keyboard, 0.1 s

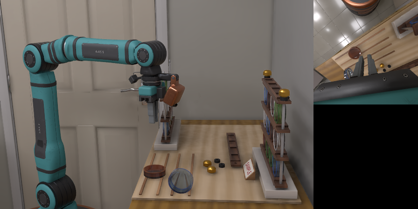R -24 375 1358, 1 100 0, 44 0 90, 12. Camera 560, -1 23 97, 100 3 0

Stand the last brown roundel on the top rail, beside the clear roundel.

> a3 f12 s13 k2 q4 l6 z40
